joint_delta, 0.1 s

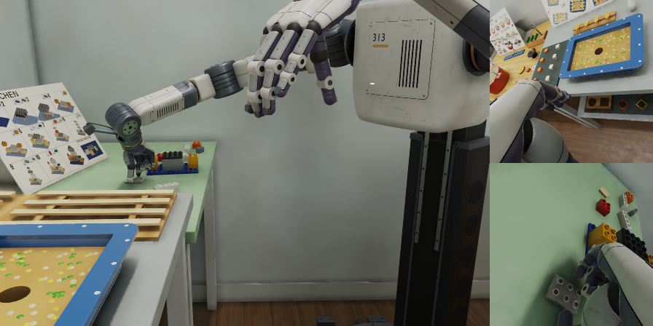R joints 59 57 -72 61 53 -101 134, 500 -591 767, 0 0 -100, -63 -77 0, 27, tips 16 17 107, 16 76 108, 6 44 74, -10 40 66, -22 39 60. L joints 75 38 -45 104 53 -103 45, 592 199 1085, 0 0 -100, -100 0 0, 96, tips 15 12 123, 21 -106 124, 4 -106 125, -13 -107 122, -28 -104 102. Torso joints 648. Base. Camera 941 592 1150, -55 -79 -26, -82 58 -1

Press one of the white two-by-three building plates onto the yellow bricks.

R493495500492498509501501t500500500i500500500m500500500r500500500l500500500 B500500500
